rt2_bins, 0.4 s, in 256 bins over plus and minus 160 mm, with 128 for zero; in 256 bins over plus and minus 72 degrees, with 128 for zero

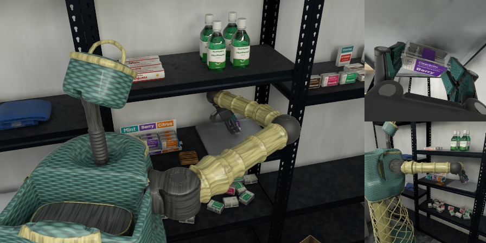R 877 -398 62, 20 -44 -87, 98 17 14, 86. Base. Camera -702 -350 1046, 85 12 -52, 13 -99 -3

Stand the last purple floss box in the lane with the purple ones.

0 124 150 140 178 100 87 68 128 128 128
